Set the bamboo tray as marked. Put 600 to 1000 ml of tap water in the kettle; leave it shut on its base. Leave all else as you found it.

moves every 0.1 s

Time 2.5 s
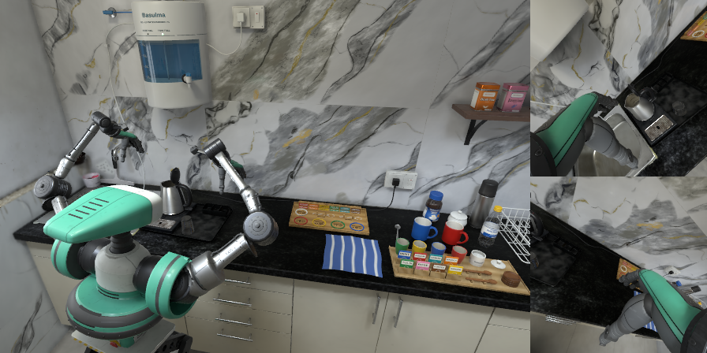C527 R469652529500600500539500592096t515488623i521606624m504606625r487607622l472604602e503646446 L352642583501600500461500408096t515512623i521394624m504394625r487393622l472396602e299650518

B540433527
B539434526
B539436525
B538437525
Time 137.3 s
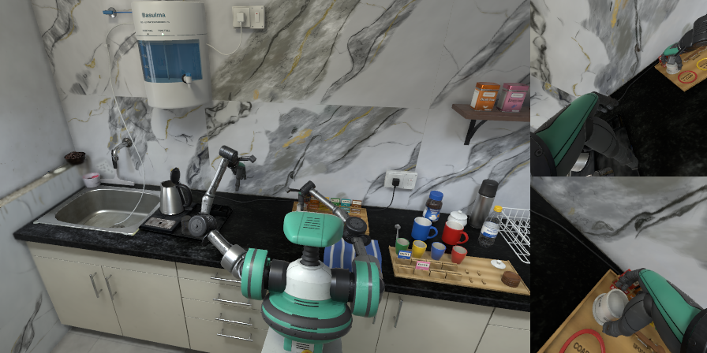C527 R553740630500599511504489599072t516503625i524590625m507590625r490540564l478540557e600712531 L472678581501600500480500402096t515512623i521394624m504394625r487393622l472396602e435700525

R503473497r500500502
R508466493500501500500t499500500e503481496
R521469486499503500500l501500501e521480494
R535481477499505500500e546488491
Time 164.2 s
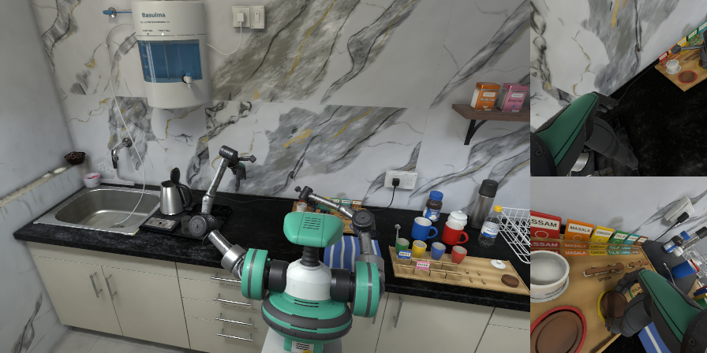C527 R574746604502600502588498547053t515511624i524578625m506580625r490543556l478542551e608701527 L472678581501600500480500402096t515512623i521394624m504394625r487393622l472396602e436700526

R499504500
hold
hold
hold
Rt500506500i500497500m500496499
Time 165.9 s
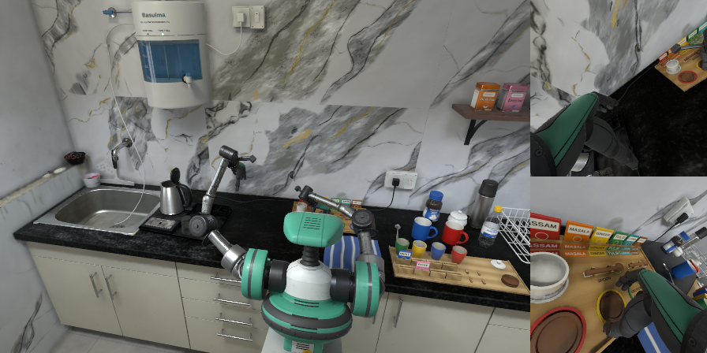C527 R574744604502600502588498547072t515503624i524590625m506590625r490541564l478540558e608700527 L472678581501600500480500402096t515512623i521394624m504394625r487393622l472396602e436701526

R504462497e498485494
R513458492r500500501l501500501e507481491
R525460484r500500501
R537469478
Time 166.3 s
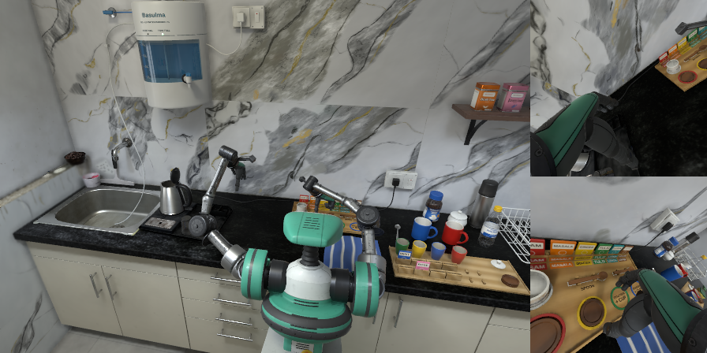C527 R581728600502600502588497547072t515503624i524590625m506590625r490540566l479540559e611693523 L472678581501600500480500402096t515512623i521394624m504394625r487393622l472396602e436700526

R545483472l500499501
R549494470e553495475
R551499469e552497471
R551500469e548499469
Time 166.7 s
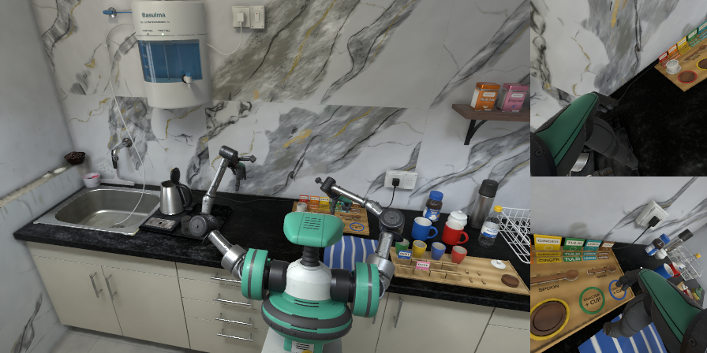C527 R600726588502600502588497547072t515503624i524590625m506590625r490540566l479539560e631690513 L472678581501600500480500402096t515512623i521394624m504394625r487393622l472396602e436701526

R551500469
R551500469
R551501469
R551501470
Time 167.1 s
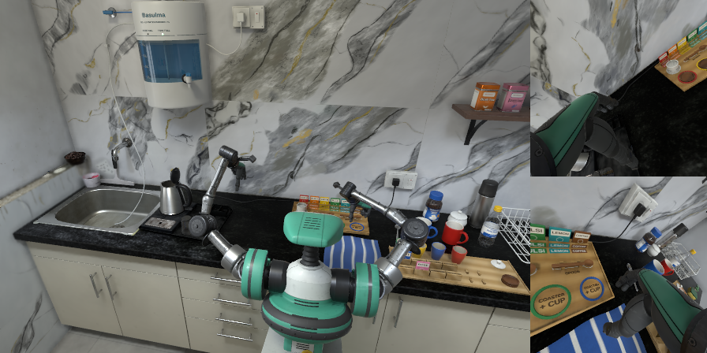C527 R621726576502600502588497547072t515503624i524590625m506590625r490540566l479539560e649693499 L472678581501600500480500402096t515512623i521394624m504394625r487393622l472396602e436700525

R550501469e532512460
R550500469e529513458
R550500469e526516458
R551500469
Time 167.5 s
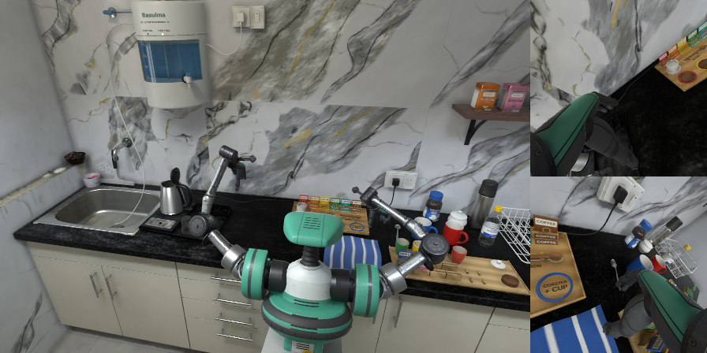C527 R641726564502600502588498547072t515503624i524590625m506590625r490540566l479539560e661699482 L472678581501600500480500402096t515512623i521394624m504394625r487393622l472396602e436700526

R551501469
R551501469
R550500470
R550500469
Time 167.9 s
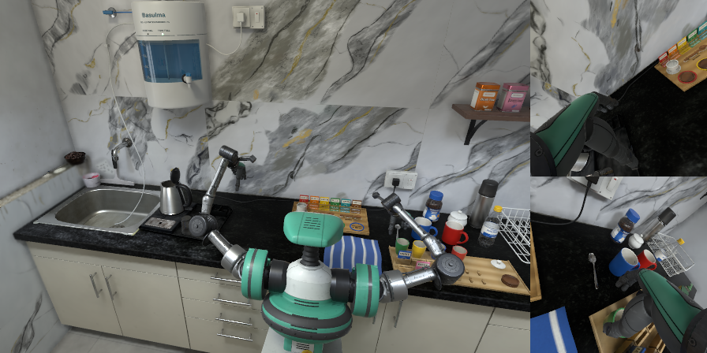C527 R661727551501600502588498547072t515503624i524590625m506590625r490540566l479539560e668709466 L472678581501600500480500402096t515512623i521394624m504394625r487393622l472396602e436700526

R550500469
R551501469
R551501469
R551501469
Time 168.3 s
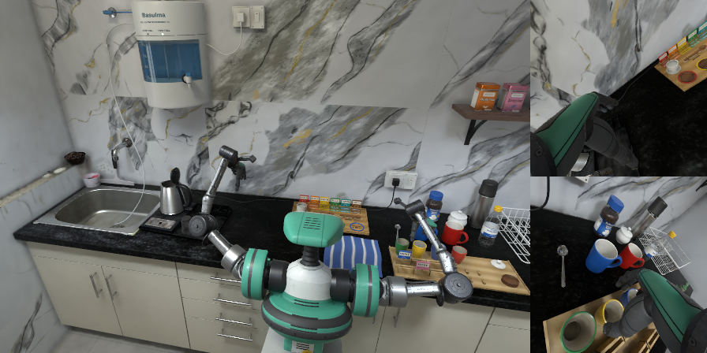C527 R681727539501600502588498547072t515503624i524590625m506590625r490540566l479539560e670719453 L472678581501600500480500402096t515512623i521394624m504394625r487393622l472396602e436700525

R551500469
R550500469
R550500469
R550501469
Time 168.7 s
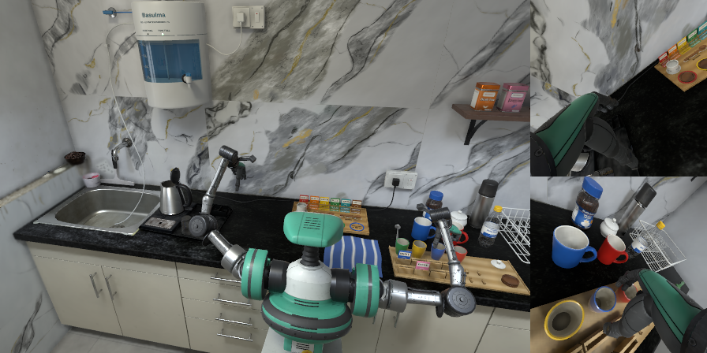C527 R701727527501600502588498547072t515503624i524590625m506590625r490540566l479539560e669726444 L472678581501600500480500402096t515512623i521394624m504394625r487393622l472396602e436700525

R551501470500500499500
R551501469
R550500469
R550500469
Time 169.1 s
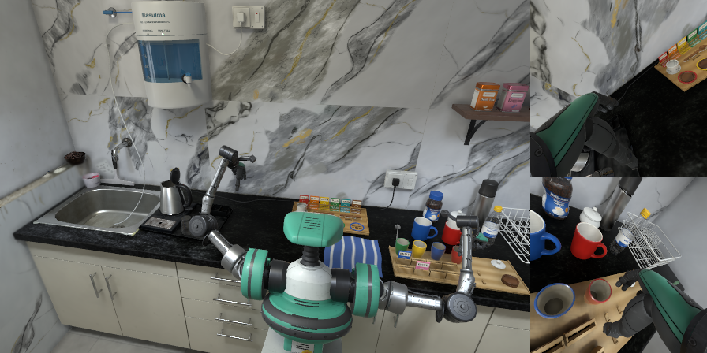C527 R721727514501600502588498547072t515503624i524590625m506590625r490540566l479539560e668728440 L472678581501600500480500402096t515512623i521394624m504394625r487393622l472396602e436700526

R550501470500501499500
R550501469
R550501470
R550502470
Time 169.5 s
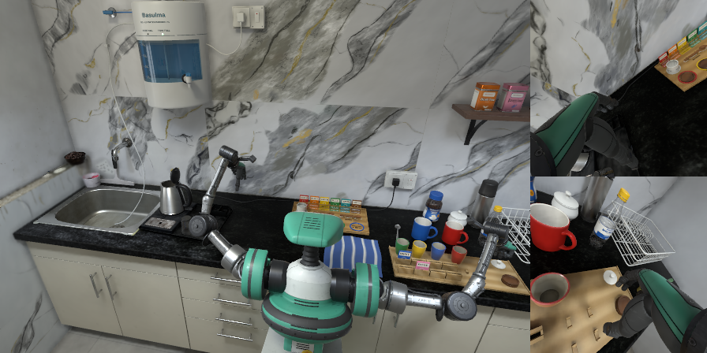C527 R742728502501600502588498547072t515503624i524590625m506590625r490540566l479539560e668727440 L472678581501600500480500402096t515512623i521394624m504394625r487393622l472396602e436700526

R548506471
R540515476
R528524483
R516528491
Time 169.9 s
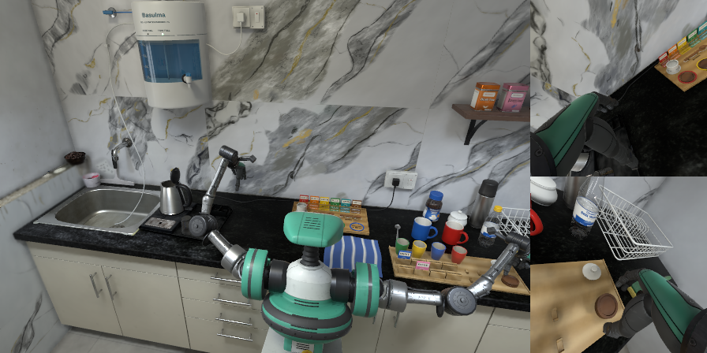C527 R756735493502600502588498547072t515503624i524590625m506590625r490540566l479539560e669724443 L472678581501600500480500402096t515512623i521394624m504394625r487393622l472396602e436700525

R508527496
R502519499
hold
hold
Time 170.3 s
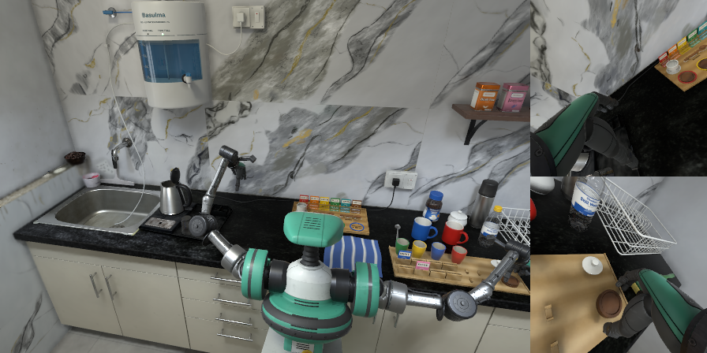C527 R757742493502600502588497547072t515503624i524590625m506590625r490540566l479539560e668727440 L472678581501600500480500402096t515512623i521394624m504394625r487393622l472396602e436700526

hold
hold
R501505501
R501511503
R501515502
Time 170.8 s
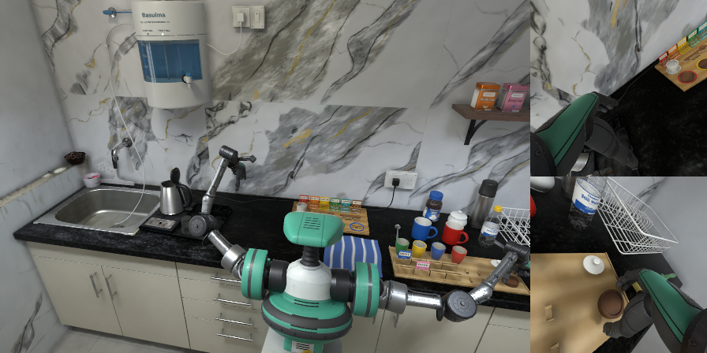C527 R757744493502600502589497546072t515503624i524590625m506590625r490540566l479539560e668727440 L472678581501600500480500402096t515512623i521394624m504394625r487393622l472396602e436700526

R500513501e498506497
R500508500e498505499
hold
hold
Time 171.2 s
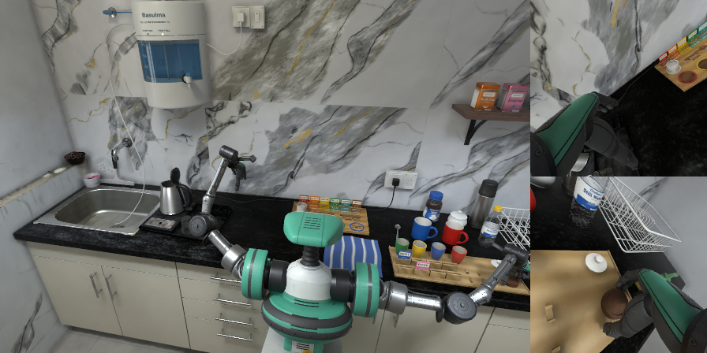C527 R758747494502600502589497546072t515503624i524590625m506590625r490540566l479539560e668729439 L472678581501600500480501402096t515512623i521394624m504394625r487393622l472396602e436700526

hold
hold
Rt500505500i500495500m500495500
hold
Rt500505500i500495500m500495500
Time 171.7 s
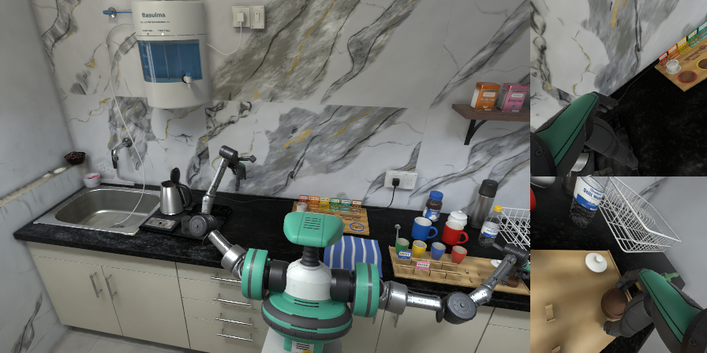C527 R758747494502600502589497546064t515507624i524586625m506587625r490540566l479539560e668728439 L472678581501600500480500402096t515512623i521394624m504394625r487393622l472396602e436700526

Rt500504500i500495500m500495500
Rt500504500i500495500m500495500
Rt500504500i500495500m500495500
Rt500499500i500495500m500499500
Rt500502500i500499500m500499500
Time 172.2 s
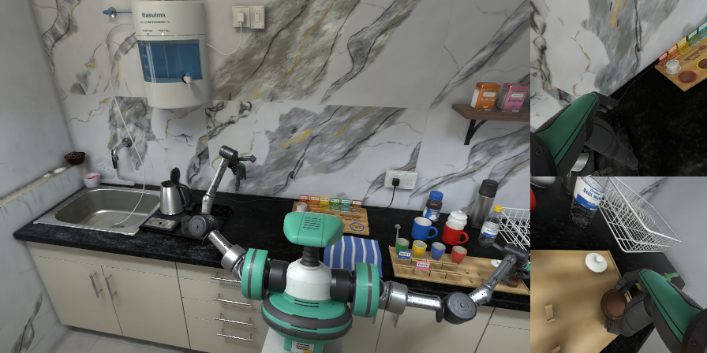C527 R758747494502600502589497546056t515509624i524580625m506582626r490540566l479539560e668728439 L472678581501600500480500402096t515512623i521394624m504394625r487393622l472396602e436700526

Rt500508500i500498500m500497499r500500498l500501498
Rt501513499i499497500m500495499r500500497l501500497
R500495500t501513499i499495500r500500497l501501497
R500485500i499493499m500493499r500500497l501501497
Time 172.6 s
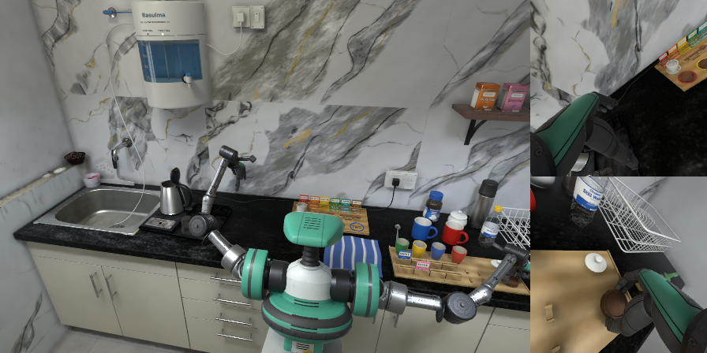C527 R758746494502600502589497546054t515512624i524581626m506581625r490540563l479540557e668728440 L472678581501600500480500402096t515512623i521394624m504394625r487393622l472396602e436700526

R499474501r500500497
R496467502r500500497l500500498
R491465506t500512499r500500497l500500498
R485466510
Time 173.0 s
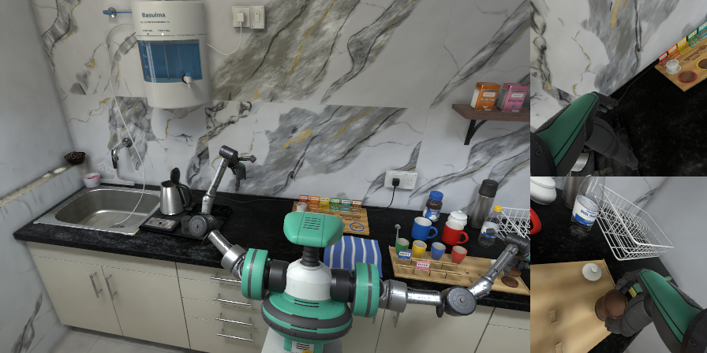C527 R755734495502600502589497546054t515511624i524580625m506581625r490540559l479540554e669725443 L472678581501600500480500402096t515512623i521394624m504394625r487393622l472396602e436700526

R476472516r500501497l500501498
R466479522
R458488528
R453494530r499501499l500501499
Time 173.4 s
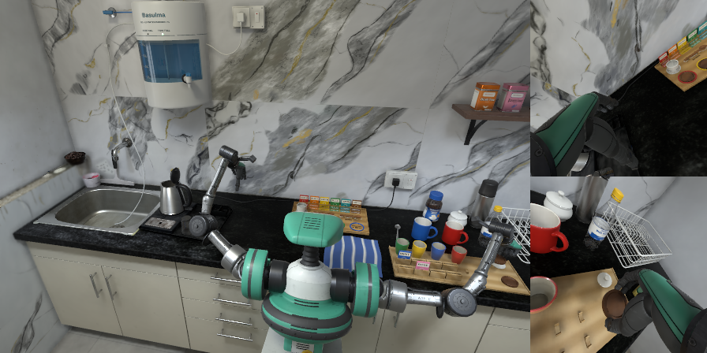C527 R742726504503600502589497546054t515511624i524580625m506581625r490541557l479541552e669725443 L472678581500600500480500402096t515512623i521394624m504394625r487393622l472396602e436700526

R452499531
R451501532e499505497
R451501532r500501499l500500499e500503502 Le499499498
R451501532
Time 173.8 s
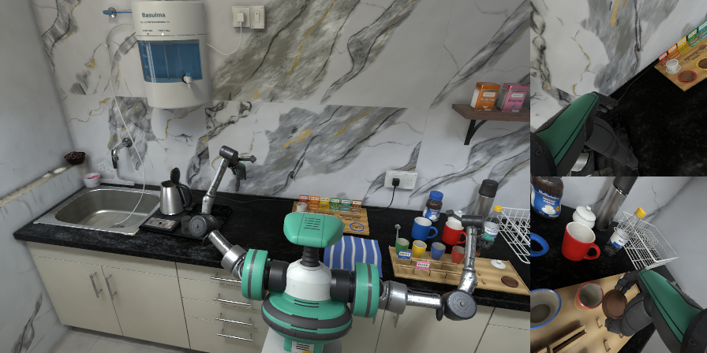C527 R722726517503600501589497546054t515511624i524580625m506581625r490542556l478542551e668727441 L472678581500600500480500402096t515512623i521394624m504394625r487393622l472396602e436701526

R452500532
R451501531
R451501532
R452500532
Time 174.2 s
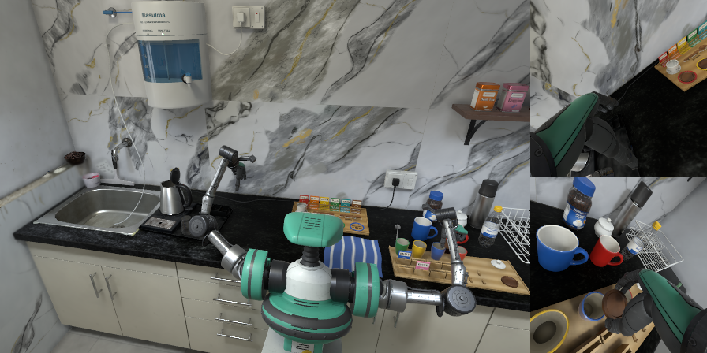C527 R703727529503600502589497546054t515511624i524580625m506581625r490543556l478542551e669725444 L472678581501600500480500402096t515512623i521394624m504394625r487393622l472396602e436700525

R452500532
R452500532
R452501532
R452500532e499484527
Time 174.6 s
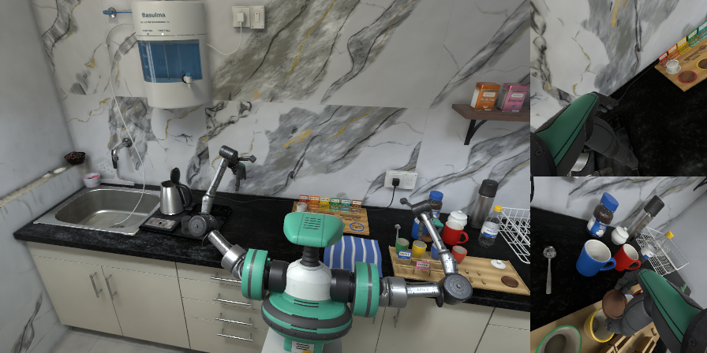C527 R684727542503600502589497546054t515511624i524580625m506581625r490543556l478542551e670721453 L472678581500600500480500402096t515512623i521394624m504394625r487393622l472396602e436700525

R451500531e498482529
R452499531e496479531
R452501531e495483535
R452500532e492482538
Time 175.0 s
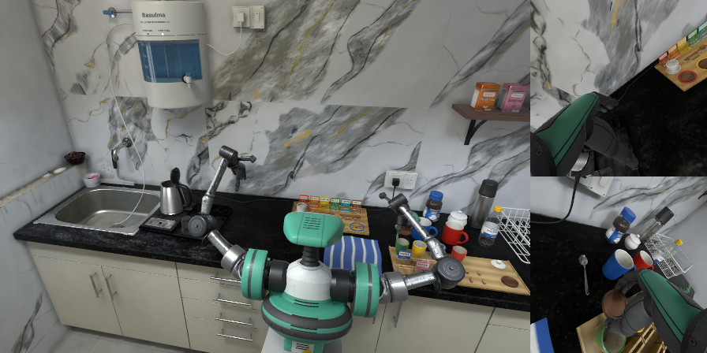C527 R665727555503600502589497546054t515511624i524580625m506581625r490543556l478542551e669713466 L472678581501600500480500402096t515512623i521394624m504394625r487393622l472396602e435700525

R452500532
R452500531
R452500531
R452501531e480485541
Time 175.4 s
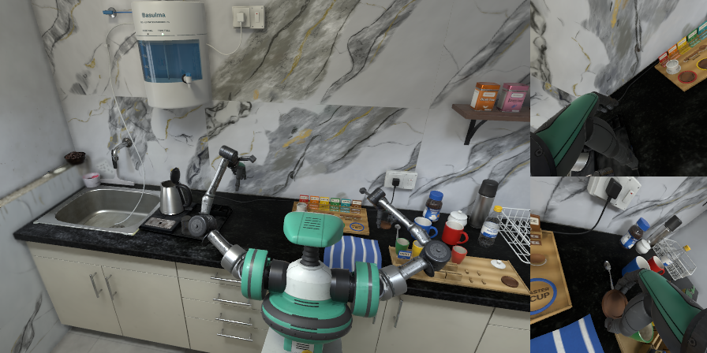C527 R646728568503600501589497546054t515511624i524580625m506581625r490543556l478542551e664707482 L472678581501600500480500402096t515512623i521394624m504394625r487393622l472396602e435700525

R452500531e476484541
R452500531e474486539
R451499531e470485538
R451500531e466482535
